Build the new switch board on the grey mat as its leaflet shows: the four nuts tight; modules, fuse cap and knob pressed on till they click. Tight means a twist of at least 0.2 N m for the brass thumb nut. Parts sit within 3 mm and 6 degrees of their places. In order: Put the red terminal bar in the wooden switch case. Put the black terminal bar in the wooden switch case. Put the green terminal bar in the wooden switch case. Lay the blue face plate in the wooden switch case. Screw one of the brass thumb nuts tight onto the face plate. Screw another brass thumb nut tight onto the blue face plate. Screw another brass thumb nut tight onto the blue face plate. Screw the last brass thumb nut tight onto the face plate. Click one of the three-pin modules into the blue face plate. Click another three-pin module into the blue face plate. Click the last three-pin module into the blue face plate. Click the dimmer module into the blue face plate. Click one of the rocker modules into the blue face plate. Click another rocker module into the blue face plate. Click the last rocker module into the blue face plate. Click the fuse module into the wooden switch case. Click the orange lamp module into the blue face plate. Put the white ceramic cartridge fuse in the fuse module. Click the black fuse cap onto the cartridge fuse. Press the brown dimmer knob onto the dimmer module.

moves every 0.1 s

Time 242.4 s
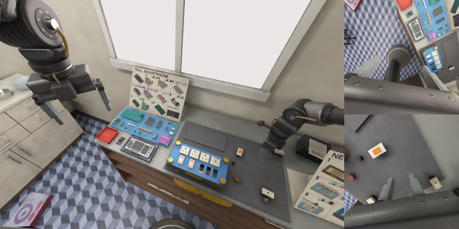C548 R620662339499600500569501572039e635554294 L439568313500600500590500544110e383488285

R571511511500474499500e505516492
R565509511500476499500
R555509509500480500500
R538506507501485500500
R524504505501491500500
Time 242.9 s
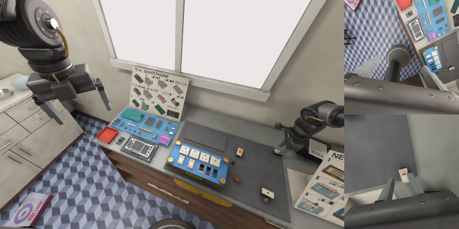C548 R647666344499600500541500591039e635561294 L439568313500600500590500544110e383488285

R511501502501495499500
R504500501500498499500
hold
hold
hold
R500504500
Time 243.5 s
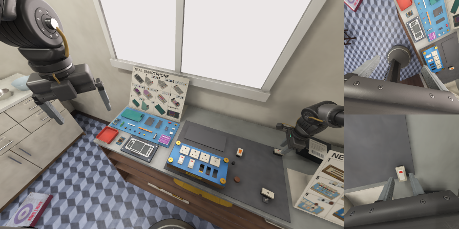C548 R649667345500600500538500592039e634562295 L439568313500600500590500544110e383488285

R500508499
R500513499
R500515500
R500515501
R500511500
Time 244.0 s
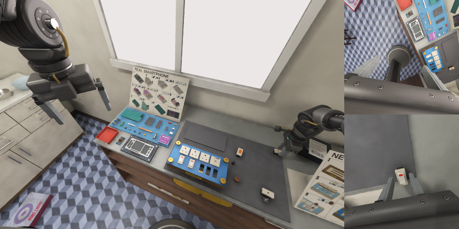C548 R649673345500600500538500592039e632566296 L439568313500600500590500544110e383488285

R500506500
hold
hold
hold
R500500500500501500477
hold
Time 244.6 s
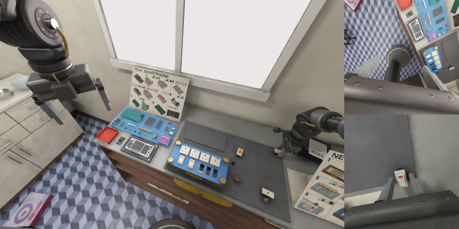C548 R649674345500600500538500592039e631568296 L439568313500600500590500544110e383488285

R500500500500500500500
hold
hold
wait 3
R499492500
R498482499500501500500
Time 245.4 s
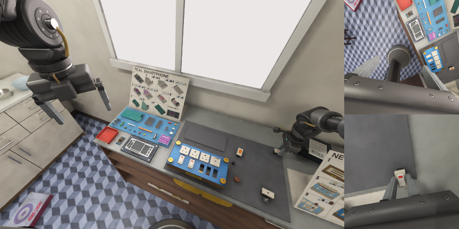C548 R649674345500600500538500592024e631567296 L439568313500600500590500544110e383488285

R493468498500503500500
R484460495500506500500
R467463493500513500500
R451473488500519500500
R437485485499524500500
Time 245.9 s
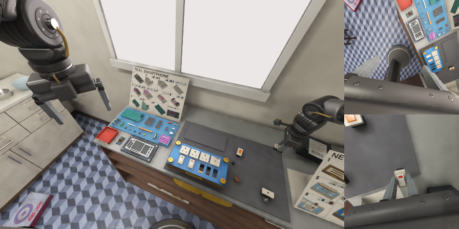C548 R637658342501600500553499585024e639555290 L439568313500600500590500544110e383488285

R431491485499527501500
R427496484499529501500e494502508
R426496484500529501500e489502514
R426495483500529500500
R426495483500529500500
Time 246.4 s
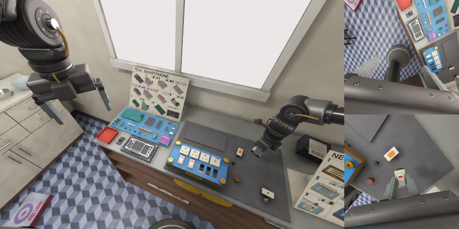C548 R606655334500600500583500555024e636555293 L439568313500600500590500544110e383488285

R427496483500529500500
R427496484500529501500
R427495484500529501500e461507533
R427495483499529501500e452498537
R427495483499529500500e442494539
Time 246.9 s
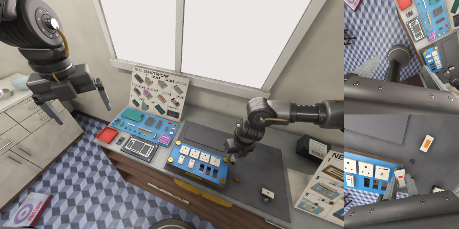C548 R567652325500600500600500505024e619558308 L439568313500600500590500544110e383488285

R429495484499528500500e440495535
R435496485500526500500e439493530
R447499488500522500500e447494522
R464509491500515500500
R479520495500509501500
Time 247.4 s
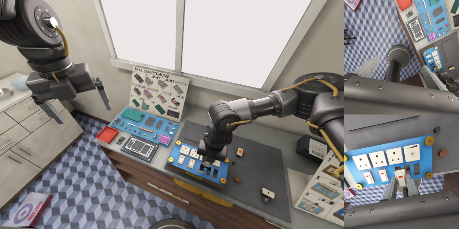C548 R538652318501600500594499466024e592556321 L439568313500600500590500544110e384488285

R492525497
R498521500
R500512500
hold
R500500500
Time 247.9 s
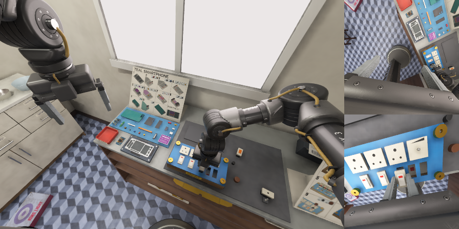C548 R536660317500600500593500463024e589563321 L439568313500600500590500544110e383488285

hold
hold
R501503500
R500506500
R500510500
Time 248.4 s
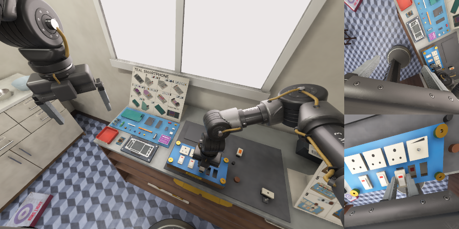C548 R536662317500600500593500463024e589564321 L439568313500600500590500544110e383488285

R500511500
R500511500
R500510500
R500510500
R500510500
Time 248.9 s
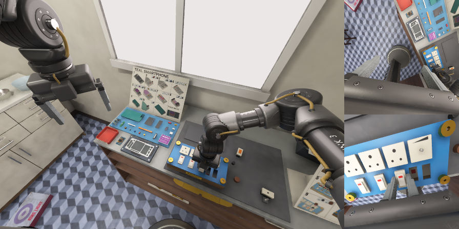C548 R536666318500600500593500463024e589567321 L439568313500600500590500544110e383488285

R500510500
R500511500
hold
R500508500500501500500
hold
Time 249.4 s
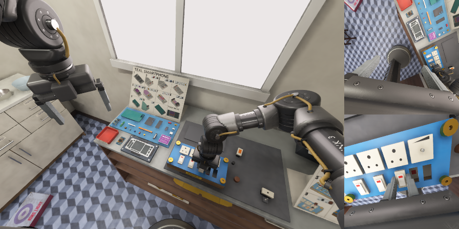C548 R536667318500600500593500463024e589569321 L439568313500600500590500544110e383488286

hold
R500503500
R500499499
hold
hold
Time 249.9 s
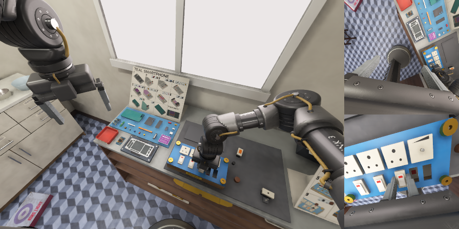C548 R536667317500600500593500462024e589568320 L439568313500600500590500544110e383488285

hold
hold
hold
R500499499500500500514
R500500500500500500510
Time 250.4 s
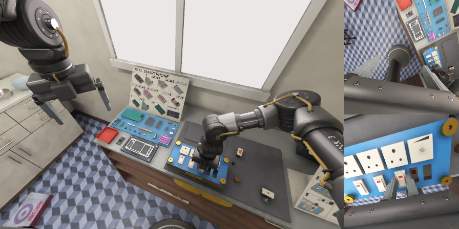C548 R536667317500600500593500462024e589568320 L439568313500600500590500544110e383488285

hold
hold
hold
hold
hold
hold
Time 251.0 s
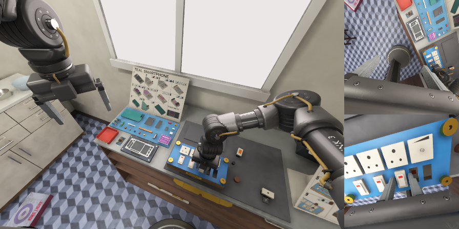C548 R536667317500600500593500462034e589568320 L439568313500600500590500544110e383488285

hold
R500492499
R501484499
R502471499
R505464498499500500527
R515469495e516474498
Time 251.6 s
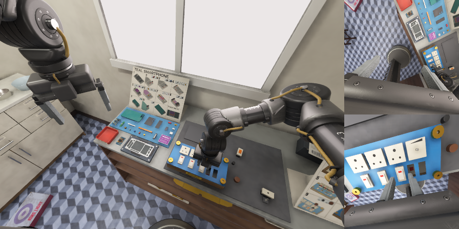C548 R537657317500600500593500462034e591562321 L439568313500600500590500544110e383488285

R528482490500501500500e527481493
R544499484500502500500e540495485
R557510480500503500500
R564515478499503500500
R567516476500503500500
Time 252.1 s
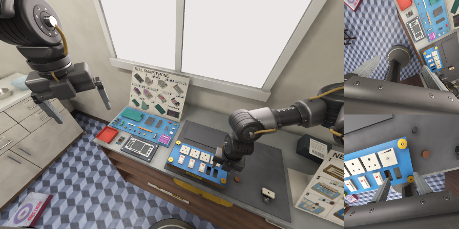C548 R558655310500600500591500459061e612558312 L439567313500600500590500544110e383488284

R567516475500503500500
R566515475500503500500e558504447
R566515476500503500500
R565515476500503500500
R561515478500503499500
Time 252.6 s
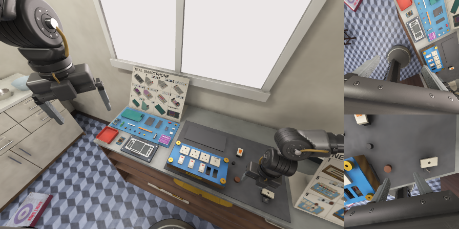C548 R591663298500600500589500455061e642561285 L439568313500600500590500544110e383488285

R553513481500503499500
R538509486500502500500
R524505491
R511502496500501500500
hold
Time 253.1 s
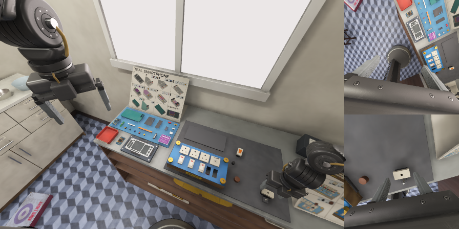C548 R609667292500600500588500452061e652561268 L439567313500600500590500544110e383488285

hold
hold
hold
R500506501
R499512501500499500500
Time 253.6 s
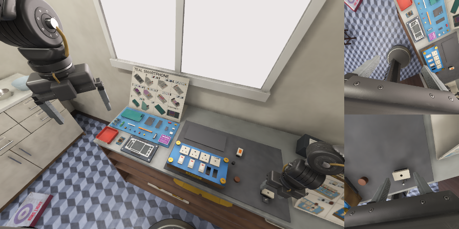C548 R609669293500600500587500451061e652562268 L439567313500600500590500544110e383488285

R499516500
R500515500
R500510500
hold
hold
hold
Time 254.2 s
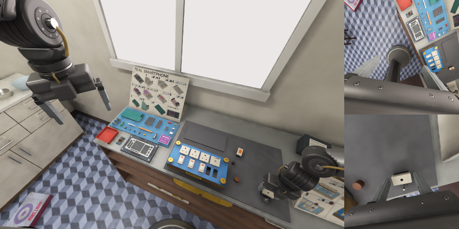C548 R609674292500600500588500452061e650565270 L439567313500600500590500544110e383488285

R500500500500500500477
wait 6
R500499500500500500490
hold
hold
hold
hold
hold
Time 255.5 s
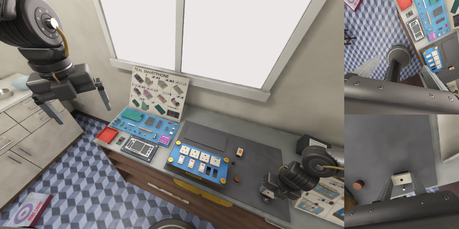C548 R609674293500600500588500452046e651565270 L439567313500600500590500544110e383488285

R500493500
R499485500500501500500e501490500
R495470502500504500500
R489462503500508500500
R477462508500517500500
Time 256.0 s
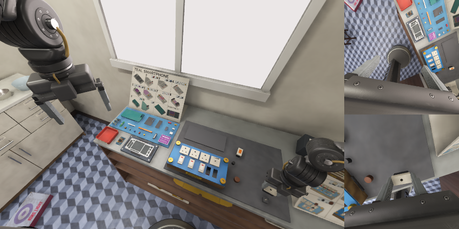C548 R606662293500600501584501446046e651560269 L439568313500600500590500544110e383488285

R464470512500526499500
R449480518499536499500e469495557
R439487522499543500500e456496567
R433491524499548500500e447499569
R433491523500549500500e442497563
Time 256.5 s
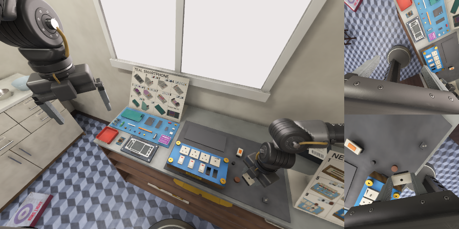C548 R579654302500600500532500405046e635557294 L439568313500600500590500544110e383488285

R435491521500548500500
R440491520500544500500
R449494517500538501500
R461498513500530501500
R475510508501520501500
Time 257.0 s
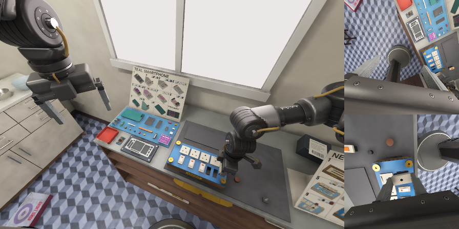C548 R554651311500600500469500405046e610556314 L439567313500600500590500544110e384488285

R486520505500511500500
R495524502500504500500
R498520501
R500512499
hold
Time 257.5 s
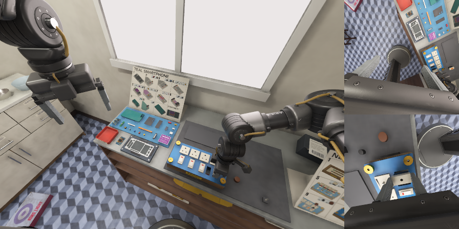C548 R551660311500600500463500407046e605564315 L439567313500600500590500544110e383488285

hold
hold
hold
R500503500500501500500
R499507500
R499512499
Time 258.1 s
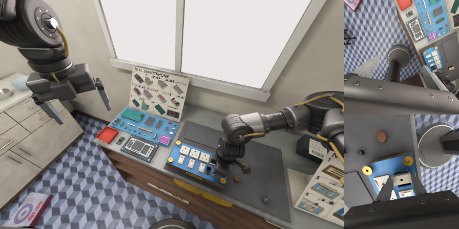C548 R551661311500600500462500407046e605565315 L439567313500600500590500544110e383488285

R500513499e497506500
R500513500e498508499
R499510500e499507499
R499509500e499507499
R499509500
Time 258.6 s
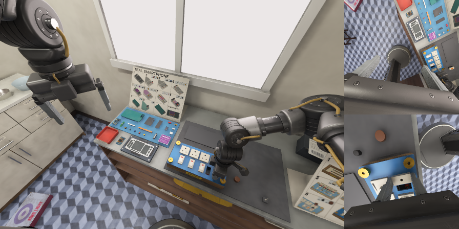C548 R551666312500600500463500407046e604568315 L439568313500600500590500544110e383488285

hold
hold
hold
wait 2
R500501499
R500499499
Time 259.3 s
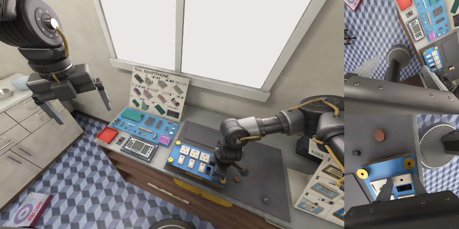C548 R551666311500600500463500407046e604568315 L439568313500600500590500544110e383488285

R500498499
hold
hold
R500499499500500500514
R500500499500500500503
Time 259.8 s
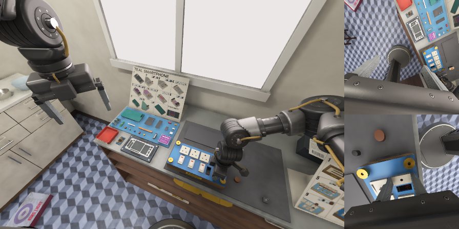C548 R551666311500600500463500407046e604568315 L439567313500600500590500544110e383488285

hold
R500500501
hold
hold
hold
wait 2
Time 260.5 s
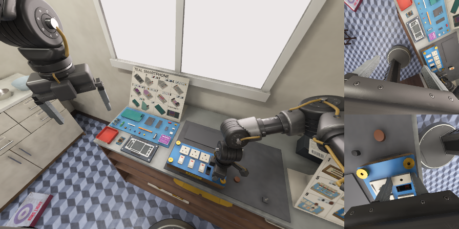C548 R551666311500600500463500407049e604568315 L439568313500600500590500544110e383488285

R500496500
R500490500
R501479500
R502472501500500500512
R510474507500501500500
